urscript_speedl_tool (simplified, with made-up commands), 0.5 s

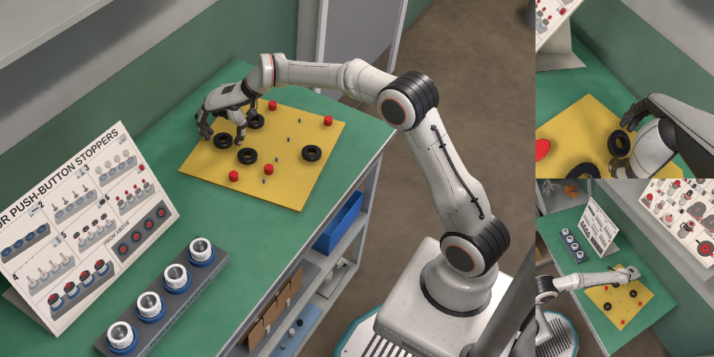R -127 1162 1223, -3 100 1, -95 -3 32, 69, tips 21 21 177, 34 111 178, 9 112 178, -14 57 94, -30 56 84. Base. Camera 1201, 0 74 67, 100 0 0

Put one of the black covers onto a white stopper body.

speedl(in_tool([0.001, -0.001, 0.009, 0.00, 0.00, 0.00]), a=5)
rq_move(145)
set_thumb([0.000, 0.014, 0.000])
set_index([0.000, -0.012, 0.000])
set_middle([0.000, -0.010, 0.000])
set_ring([0.000, 0.000, 0.000])
set_little([0.000, 0.000, 0.000])
set_base([0.000, 0.000, 0.000])
